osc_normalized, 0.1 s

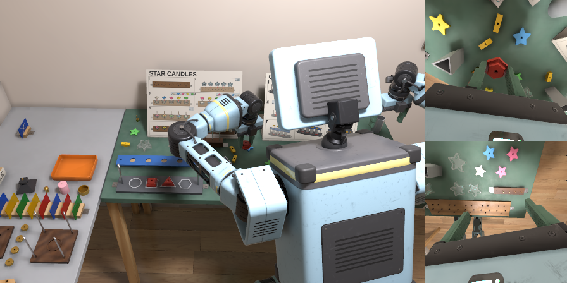R 351 -379 254, -1 0 -100, 0 -100 0, 110. L 506 116 107, 1 0 -100, 23 -97 0, 39. Base. Camera -543 535 1164, 70 -19 -68, -24 -97 1

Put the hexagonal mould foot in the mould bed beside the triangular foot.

[0.000, 0.000, 0.000, 0.000, 0.000, 0.000, -1.00, -0.044, 0.153, 0.054, -0.001, -0.001, 0.154, 1.00, 0.000, 0.000, 0.000]
